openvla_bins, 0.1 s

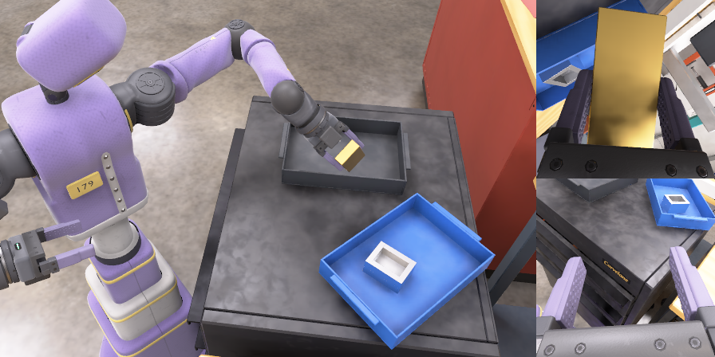R -290 93 740, 84 -27 47, 54 40 -74, 68. L 163 -50 985, 71 59 39, 67 -73 -12, 50. Camera 856, 0 -66 -75

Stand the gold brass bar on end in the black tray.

128 128 128 128 128 128 255 133 124 132 119 120 121 142
